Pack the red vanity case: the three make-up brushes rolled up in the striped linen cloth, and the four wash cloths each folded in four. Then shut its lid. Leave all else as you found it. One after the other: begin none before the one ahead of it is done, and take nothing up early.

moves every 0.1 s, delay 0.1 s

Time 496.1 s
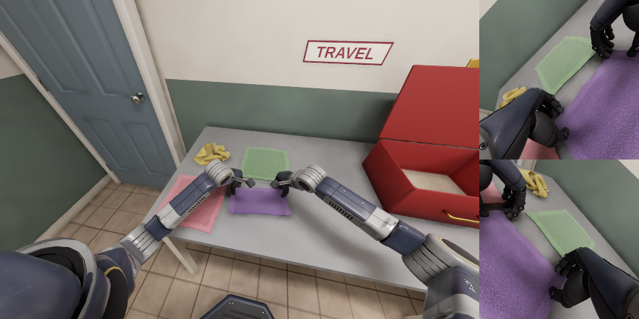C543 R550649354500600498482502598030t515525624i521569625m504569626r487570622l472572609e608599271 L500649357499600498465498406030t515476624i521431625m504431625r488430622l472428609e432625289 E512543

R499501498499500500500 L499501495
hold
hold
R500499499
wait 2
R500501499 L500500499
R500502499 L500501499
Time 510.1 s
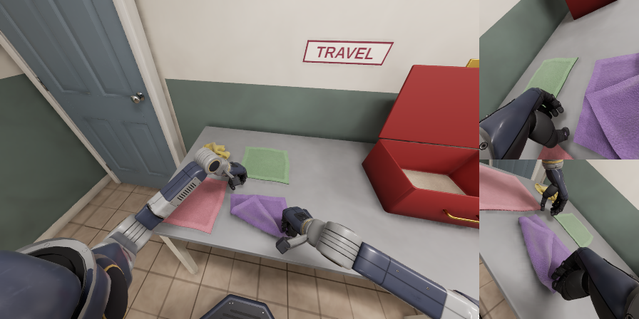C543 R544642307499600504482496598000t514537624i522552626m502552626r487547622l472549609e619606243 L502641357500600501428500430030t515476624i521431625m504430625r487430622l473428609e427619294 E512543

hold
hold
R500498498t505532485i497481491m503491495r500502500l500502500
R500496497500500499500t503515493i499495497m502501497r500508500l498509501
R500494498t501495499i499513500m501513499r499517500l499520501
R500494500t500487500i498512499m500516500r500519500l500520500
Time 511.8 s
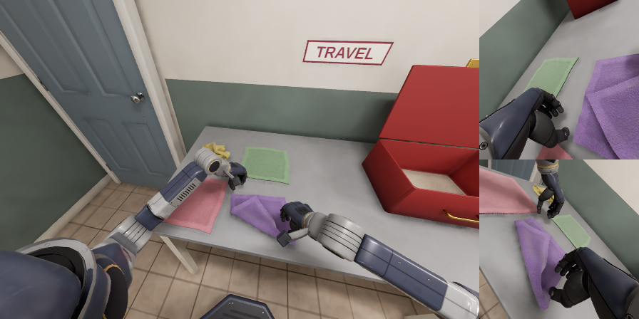C543 R545636312499600504482496598030t515524624i521569625m504570625r488569622l472571609e618604248 L501641356500600500431501427030t515476624i521431625m504430625r487430622l473428609e427620293 E512543

R503494529 L497499489500490500500
R503496532e497491520 L497499489501489500500
R503500533e495491520 L497500489501488499500
R502504534500500500500e494495518 L497500489500488499500
R502507533e492498517 L498500489500489500500
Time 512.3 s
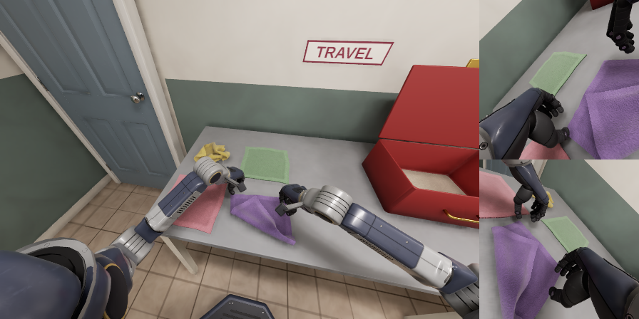C543 R547635328500600503481497598030t515524624i521569625m504570625r488569622l472571609e617601257 L500641351502600501447502416030t515476624i521431625m504430625r487430622l473428609e428624288 E512543

R503510529e493500513 L498502490501489500500
R503512524e493502509 L499504490501489500500
R502514515e494504505 L499503492501491500500
R501514508e496505501 L499502494501494500500
R500508503
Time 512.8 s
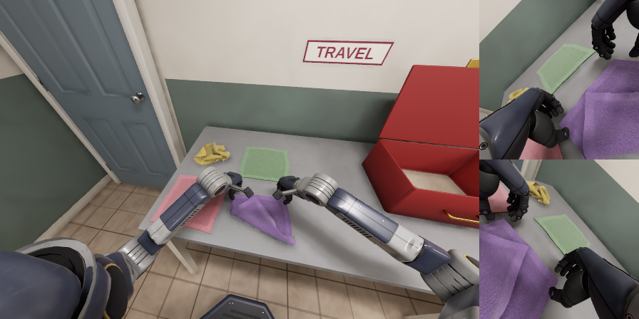C543 R548643342500600503481497598030t515524624i521569625m504570625r488570622l472571609e613601263 L499643347502600503465504407030t515476624i521431625m504430625r487430622l473428609e431629281 E512543

hold
hold
R500504498 L500504499
R500508498 L500508498
R500509499 L500510498499500500500
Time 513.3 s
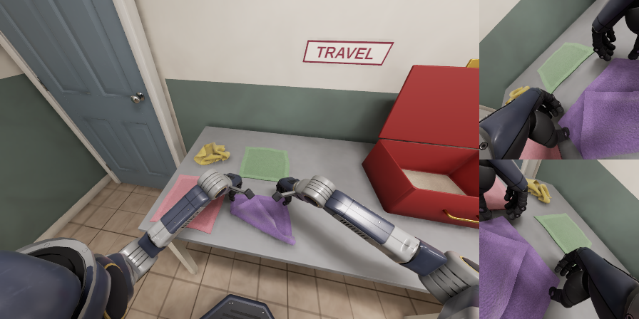C543 R548645342499600503482497598030t515524624i521569625m504570625r488570622l472571609e613603262 L499645346501600503465504406030t515476624i521431625m504430625r487430622l473428609e431630280 E512543

R500509499 L500510498
R499509498 L500510498
R499508498 L500509498
R500505499
L499501499
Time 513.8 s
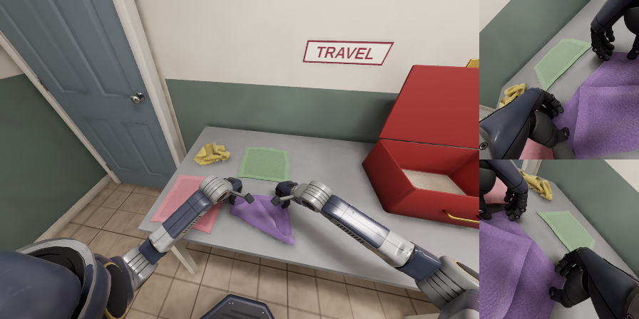C543 R548650341499600503481497598030t515524624i521569625m504570625r488570622l472571609e612605261 L499650346501600502465503406030t515476624i521431625m504430625r487430622l473428609e432631277 E512543

hold
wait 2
R500500499 L500500499
R500501499 L500501499
L500502499
hold
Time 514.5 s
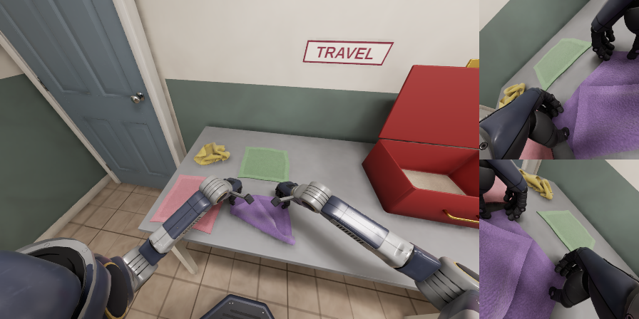C543 R548650341500600503482497598030t515524624i521569625m504570625r488570622l472571609e612605261 L499650346501600502465503406030t515476624i521431625m504430625r487430622l473428609e432632276 E512543

hold
Rt500504500i500496500m500496500r500495500l500495500 Lt500496500i500504500m500504500r500505500l500504500
R500501499t500505500i500495500m500495500r500494500 Lt500495500m500505500r500506500l500505500
Ri500495500m500495500l501494500 L500501499t500495500i500505500m500505500r500506500
R499501500t500505500i500495500m500495500r500494500l501494500 Lt500495500i500505500m500505500r500506500l500505500
R499502500t500504500i500495500m500495500r500494500l500494500 Lt500495500i500505500m500505500r500506500l500505500
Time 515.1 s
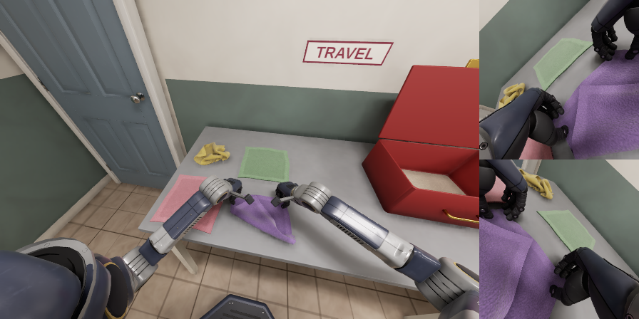C543 R548650342500600503482497598020t515529624i521564625m504564625r488563622l473565610e612605261 L499650346501600502465503406020t515471625i521436625m504436625r487436622l473433609e432632276 E512543

Rt500504500i500495500m500495500r500494500l500494500 Li500505500m500505500r500506500l500505500
Rt500505500i500495500m500495500r500494500l500494500 Lt500495500i500505500m500505500r500506499l500505500
Rt500505500i500495500m500495500r500494500l500494500 Lt500495500i500505500m500505500r500506499l500505500
R500502499t500505500i500494500m500495500r500494500l500494500 L499502500t500495500i500505500m500505500r500506500l500505500
Rt500505500i500494500m500495500r500494499l500494500 Lt500494500i500506500m500505500r500505500l500505500
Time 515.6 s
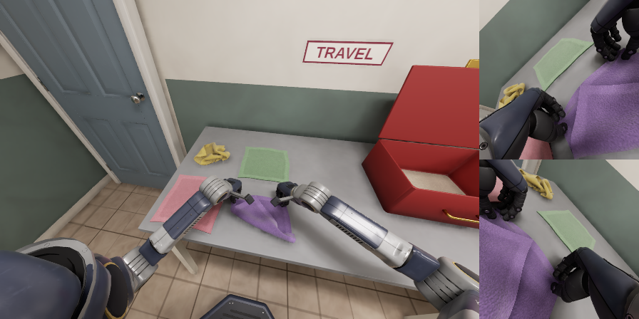C543 R548651342499600503482497598007t515535625i521557626m504557626r488554622l472555610e612606261 L499650346502600503465503406006t515465625i521443626m504444625r487446621l472441609e432632276 E512543

Rt500505500i500494500m500494500r500494499l500494500 L500501499t500494500i500506500m500505500r500505500l500505500
Rt500506500i500493499m500494500r500495500 Lt500494500i500506500m500505500r500505500l500505500
Rt500504499i500492498m500493499 Lt500492499i499507498m500506499r500504500l500505500
Rt500505499i500495499m500495499 Lt500496499i499508498m500507499l500505500
Rt501519494i499489496m501494497 Lt501489497m500504498
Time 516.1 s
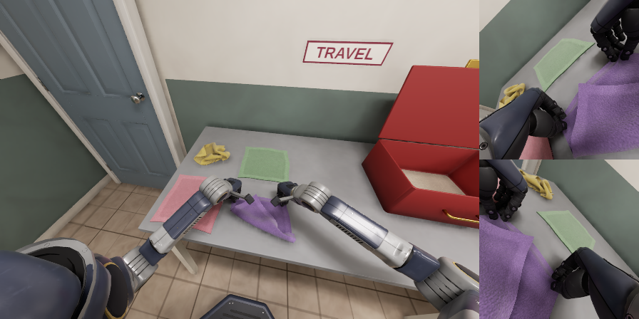C543 R548650342499600504481496598002t515534626i522552626m503552627r488547622l472549610e612605261 L500650346502600503465503406001t515463626i521446626m504447627r487452622l472449609e432632277 E512543

R500502499500501500500t503532487i498483493m501491495 L499502499t503475491i499514495m501508496
Rt505541479i497479490m501488493 L499502499t504462482i498520491m501510494
R500502499500500500500i498479490 Lt505459479i497523489m501512493
Rt506540480
hold
